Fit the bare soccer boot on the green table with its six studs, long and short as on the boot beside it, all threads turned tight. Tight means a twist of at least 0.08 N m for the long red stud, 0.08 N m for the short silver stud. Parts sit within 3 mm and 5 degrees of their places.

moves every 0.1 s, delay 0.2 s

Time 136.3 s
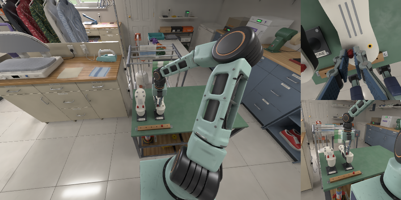C548 R513650375500600500600500499014e557527320

R500500500500556500500
R500500500500557500500
R500500500500557500500
R500500500500556500500
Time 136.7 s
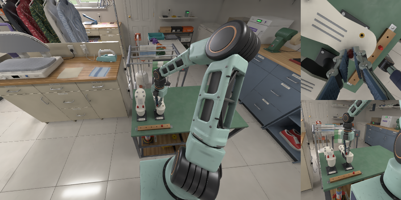C548 R513650375500600500572500430014e550524319

R500500500500555500500
R500500500500556500500
R500500500500556500500
R500500500500556500500
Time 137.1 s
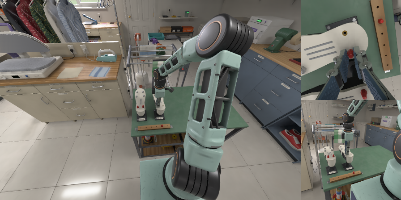C548 R513650375500600500496500400014e542520318

R500500500500556500500
R500500500500556500500
R500500500500555500500
R500500500500556500500
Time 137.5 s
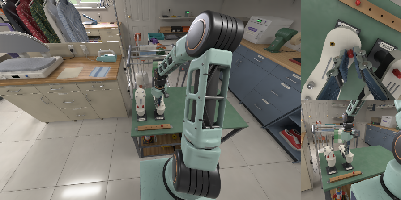C548 R513650375499600500422499437014e534518316

R500500500500556500500
R500500500500556500500
R500500500500556500500
R500500500500555500500
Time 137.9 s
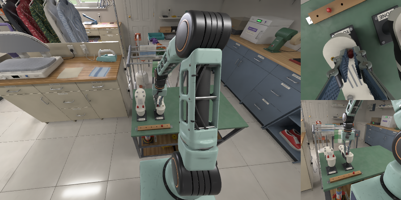C548 R513650375499600500401499515014e526517315

R500500500500556500500
R500500500500556500500e486501499
R500500500500556500500
R500500500500556500500
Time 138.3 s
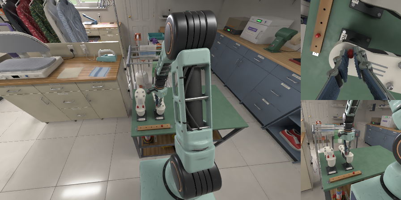C548 R513650375499600500445500583014e518517314

R500500500500556500500
R500500500500555500500
R500500500500555500500
R500500499500556500500
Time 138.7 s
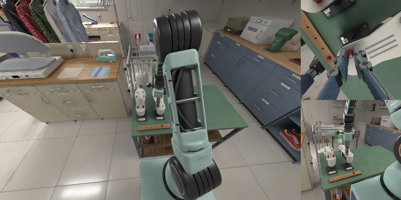C548 R513651375500600500526500597014e512518313

R500500499500556500500
R500500499500556500500
R500500499500547500500
R500500499500525500500
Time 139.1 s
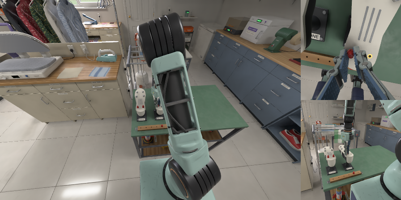C548 R513651375499600500589500546014e503520312

hold
R500500500500501500500
hold
hold
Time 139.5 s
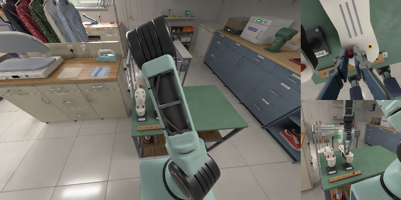C548 R513651375500600500600500504014e499521312

R500500499500499500510
hold
hold
R500500501500500500500
R500500501500492500500
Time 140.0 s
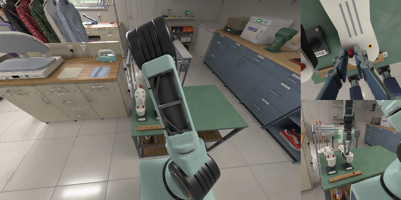C548 R513651375500600500600500504022e499521312

R500500500500470500500
R500500500500452500500
R500500500500445500500
R500500500500444500500
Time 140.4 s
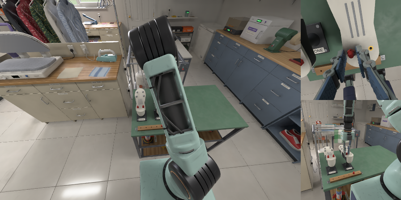C548 R513651375500600500597500524024e501520312

R500500500500444500500
R500500500500444500500
R500499501500444500500e522497502
R500500500500444500500
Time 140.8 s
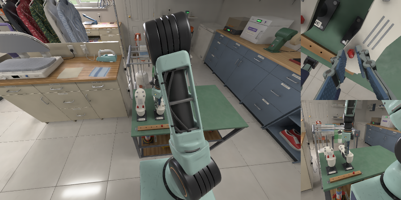C548 R513651375500600500549500587024e508519313

R501500500500444500500
R500500500500444500500
R500500500500444500500
R500500500499444500500
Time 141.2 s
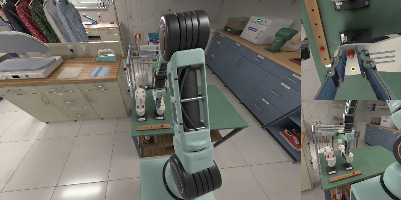C548 R513650375500600500467500594024e517517314

R500500500499444500500
R500500500500444500500
R500500500500444501500
R500500500500445501500
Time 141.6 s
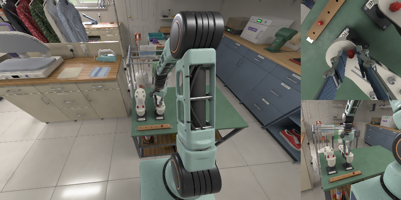C548 R513650375500600500408500539024e524517315

R500500500500445500500
R500500500500444500500
R500500500500444500500
R500500500500445500500
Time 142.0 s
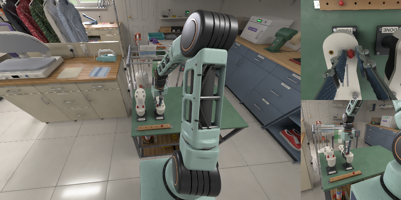C548 R513650375500600500410500457024e531518316

R500500500500445500500
R500500500500444500500
R500501500500444500500e522507505
R500501500500444500500
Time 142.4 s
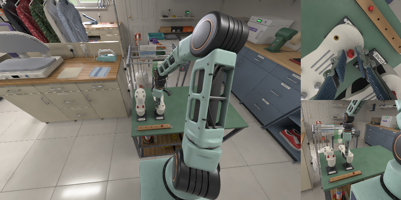C548 R513650375500600500471500404024e539519317

R500500500500444500500
R500500500500444500500
R500500500500444500500
R500500500500444500500
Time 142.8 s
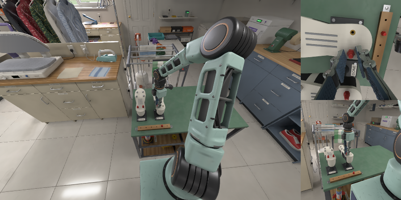C548 R513651375500600500552500415024e548523319

R500500500500445500500
R500500500500453500500
R500501500500474500500
R500501500500492500500
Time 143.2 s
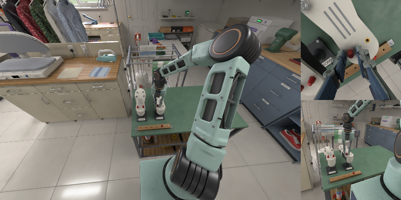C548 R513650375500600500598500481024e556527320

hold
hold
R500499500500501500476
hold
hold
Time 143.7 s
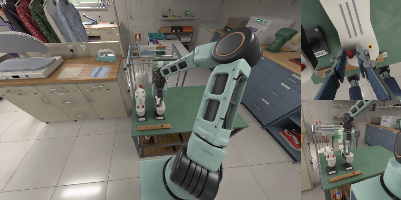C548 R513651375500600500600500505024e558528321

hold
hold
hold
hold
hold
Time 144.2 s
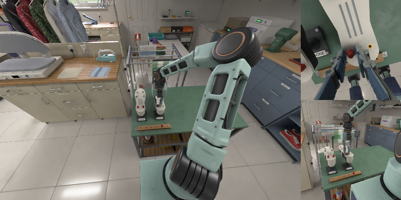C548 R513650375500600500600500504023e558528321

hold
hold
R500500500500508500500
R500501500500529500500
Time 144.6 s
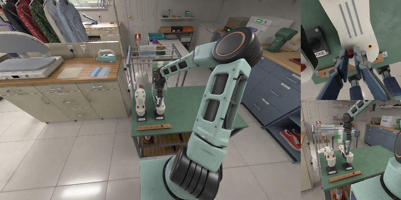C548 R513650375500600500600500504014e558528321

R500501500500547500500
R500501500500554500500
R500501500500555500500
R500501500500555500500
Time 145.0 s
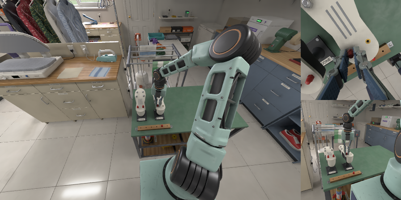C548 R513650375500600500594500466014e554526320

R500501500500555500500e484493497
R500500500500555500500
R500500500500555500500
R500500500500555500500
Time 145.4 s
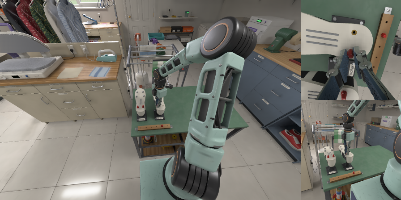C548 R513650375500600500539500408014e546522319

R500500500500555500500
R500500500500555500500
R500500500500555500500
R500500500500554500500
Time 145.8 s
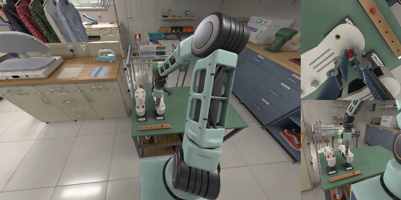C548 R513651375499600500459500409014e538519317

R500500500500555500500
R500500500500554500500
R500500500500555500500
R500500500500554500500
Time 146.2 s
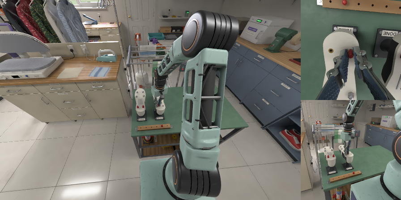C548 R513651375499600500405499468014e531518316

R500500500500555500500
R500500500500555500500
R500500500500555500500
R500500500500555500500e486501499
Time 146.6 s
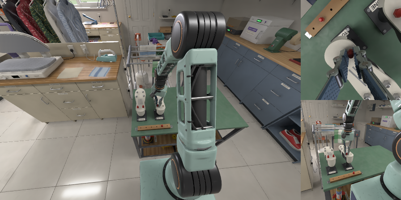C548 R513651375499600500412499547014e523517315

R500500500500555500500
R500500500500555500500
R500500500500554500500
R500500500500555500500
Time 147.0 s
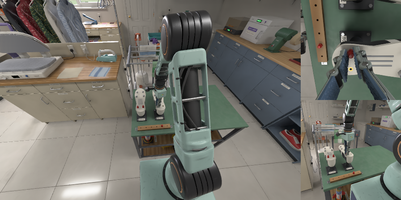C548 R513651375500600500475500597014e516517314

R500500500500555500500
R500500500500554500500
R500500500500555500500
R500500500500555500500
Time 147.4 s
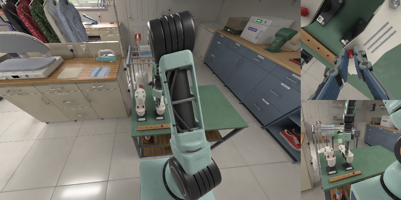C548 R513651375500600500553500585014e508519313

R500500500500549500500
R500500500500536500500
R500500500500522500500
R500500500500510500500
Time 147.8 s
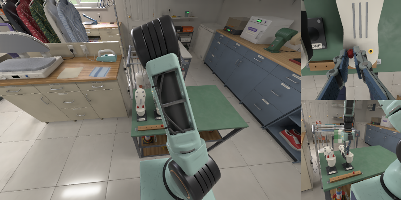C548 R513651375500600500598500522014e501521312

hold
hold
R500500500500501500510
hold
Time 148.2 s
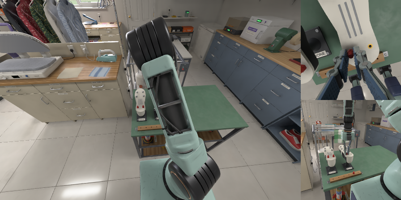C548 R513651375500600500600500502014e499521312

hold
hold
R500499500
R500495500
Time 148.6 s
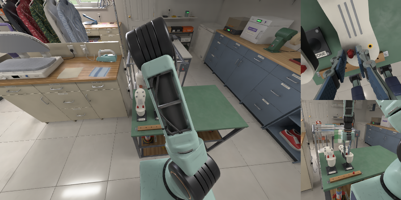C548 R513651375500600500600500501024e499521312

R500490500500494500500
R500485499500479500500
R501483496500464500500
R505482488500452500500
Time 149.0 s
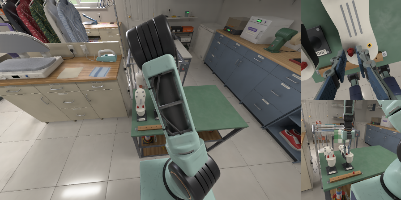C548 R513648375500600500600501509024e499520311

R508485478500446500500
R510491471500444500500
R510497467500443500500
R511502467500444500500
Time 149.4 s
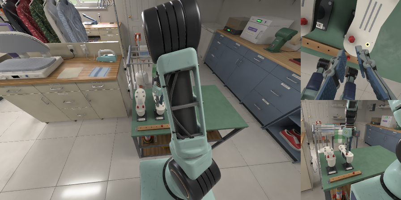C548 R515641368500600500569500573024e507513305

R511508469499444500500
R509517473499443499500
R507525480500443499500
R505530486500444500500
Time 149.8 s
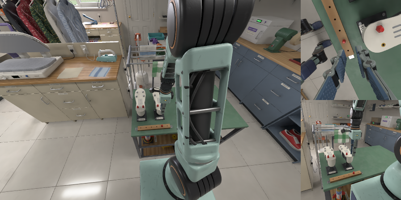C548 R520643355500600500491500600024e517507297

R504533490499443500500
R502534494499443500500
R501532497500445500500
R500527499500447500500
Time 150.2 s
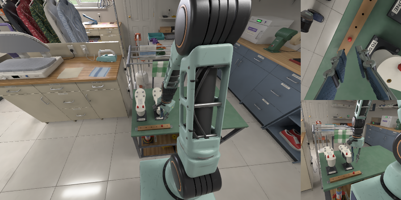C548 R522657349500600500419500558024e522510303

R500522500500456500500
R500516500500476500500
R500509500
R500504500
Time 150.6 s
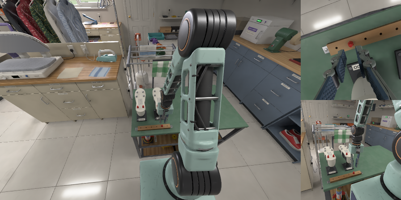C548 R522668348500600499400500493024e528516314

hold
hold
R500509500
R500519500
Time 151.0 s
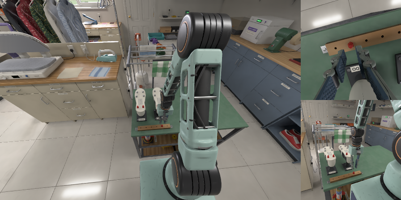C548 R522669348500600500400500491024e528518316

R500526500
R500529500
R500524500
R500516500
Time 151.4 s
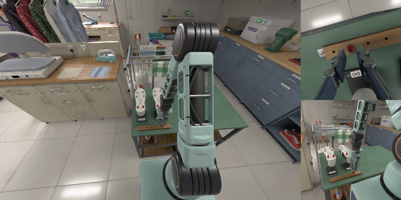C548 R522678348500600499400500491024e527523322

R500507500
hold
hold
R501500499500500500476
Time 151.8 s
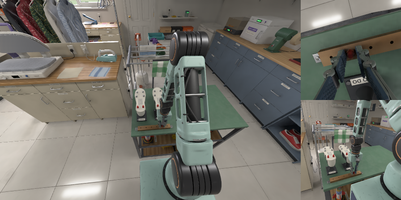C548 R522684348500600499400500491024e526529328

hold
R500500500
hold
hold
hold
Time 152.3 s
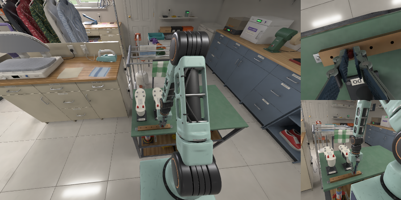C548 R522684348500600500400500491014e526529328

hold
hold
R500495500
R500490500500499500500
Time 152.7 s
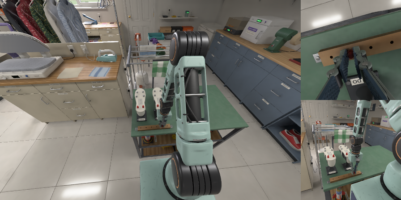C548 R522684348500600500400500491014e526529328

R500484500500492500500
R500478500500482500500
R500469500500466500500
R500463500500452501500e529476471
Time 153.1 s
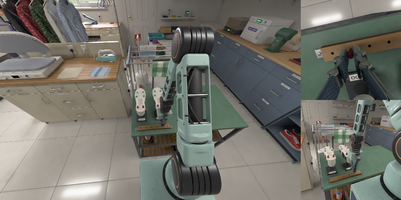C548 R522679348500600500402500483014e527525325

R500460501499446500500e533478469
R501459502499444500500e531481468
R500459506500443500500
R500460509500443501500
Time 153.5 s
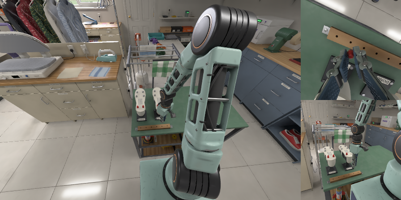C548 R522662348500600500436500423014e536515313

R501462516499444501500
R502467522499444500500
R502475530500444500500
R501483536500444501500
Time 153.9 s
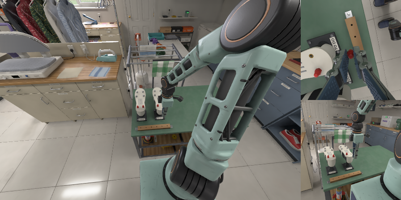C548 R523645354500600500516500401014e546510301

R502492537499444501500
R502498533500443500500
R501501525501443500500
R501501516501448501500
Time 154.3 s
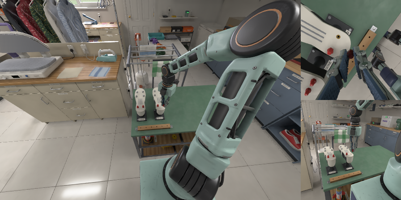C548 R524639368500600499584499446014e556515305

R501502510500468501500
R500504506500488500500
R499504503
R500503502
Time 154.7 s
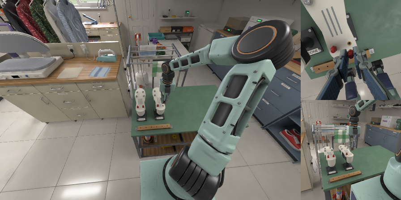C548 R524639375499600499600501504014e564523312

hold
hold
hold
R499508500
R499516502
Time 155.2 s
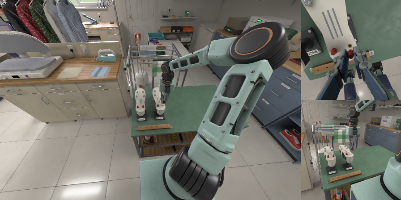C548 R524641375500600499600500504014e565524313

R499518502
R500515502501500500500
R499511500
R500507499
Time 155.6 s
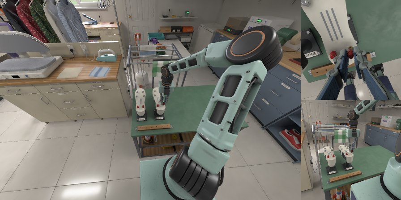C548 R524646376500600499600500504014e565527316

R500505500
R500504500
hold
R500501500
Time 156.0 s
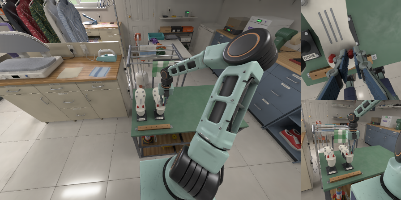C548 R524649376500600500600500504014e565528317

hold
hold
R500501500500523500500
R500501500500547500500e487492500
R500501500500556500500
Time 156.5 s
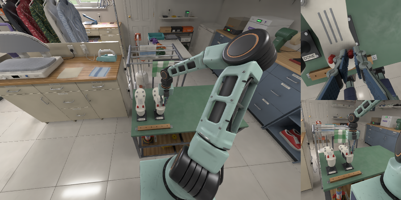C548 R524650376500600500600500504014e564528318

R500501500500556500500
R500501500500556500500
R500501500500556500500
R500501500500556500500
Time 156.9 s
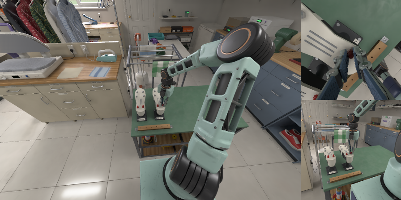C548 R524650376500600500576500435014e558524317

R500501500500556500500
R500500500500556500500
R500500500500556500500
R500500501500556500500
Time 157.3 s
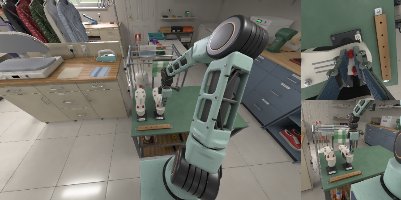C548 R524650376500600500502500400014e549521316

R500500501500556500500
R500500501500556500500
R500500501500556500500
R500500501500556500500
